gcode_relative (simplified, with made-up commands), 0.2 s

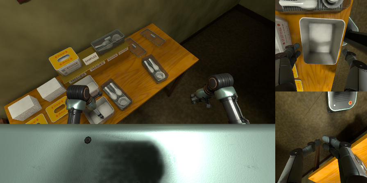R 365 -361 145, -1 0 -100, 8 100 0, 5, tips 0 -11 145, 12 11 147, -12 11 147. L 319 252 131, -1 -1 -100, -78 -63 1, 115, tips 0 67 146, 12 -64 147, -12 -65 147. Base. Head 0 65. Camera 112 -2 834, 42 0 -91, 0 -100 0

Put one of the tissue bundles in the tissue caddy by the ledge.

T1 G91 G1 X-0.9 Y-2.2 Z-0.4 A0.2 B0.0 C0.0 S4.8
T2 G91 G1 X-0.9 Y-2.2 Z0.8 A0.2 B-0.1 C0.0 S114.5
T2 M100 (index) 0.0 -1.1 -0.1
M100 (base) 5.1 22.0 0.0
